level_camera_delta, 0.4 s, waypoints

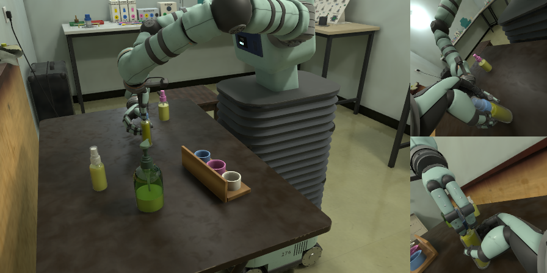R -195 438 949, 66 35 -67, -72 4 -69, 25, tips 16 19 105, 18 56 106, 5 56 106. L -190 388 948, 0 100 1, 17 1 -98, 27, tips 13 -19 104, 20 -58 105, 5 -59 105. Base. Camera 1235, 0 44 90, 100 1 0

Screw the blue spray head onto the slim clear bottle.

R501504500501500500486t503547474i498469485m499482492 L500500500500500499494t500501500i500508500m500507500 B500500500
